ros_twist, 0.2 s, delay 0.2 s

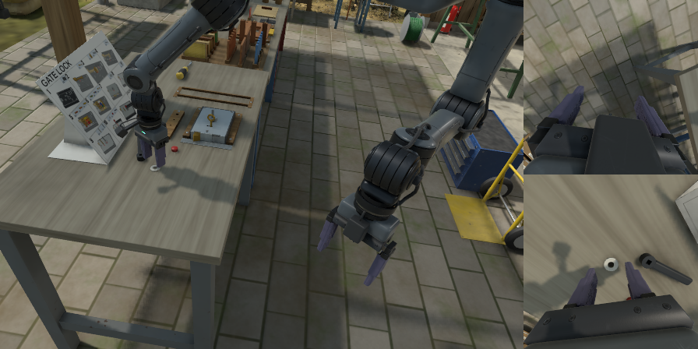R 419 -422 45, 0 0 -100, 10 -100 0, 51. L 440 253 215, 18 0 -98, 0 -100 0, 94. Base. Camera 892 382 761, -60 -48 -64, -68 73 10

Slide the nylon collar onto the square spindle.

right_twist: {linear: {x: 0.006, y: -0.003, z: -0.071}, angular: {x: 0.00, y: 0.00, z: 0.00}}
right_gripper: {position: 0.051}
left_twist: {linear: {x: 0.000, y: 0.000, z: 0.000}, angular: {x: 0.00, y: 0.00, z: 0.00}}
left_gripper: {position: 0.094}
cmd_vel: {linear: {x: 0.000, y: 0.000}, angular: {z: 0.00}}
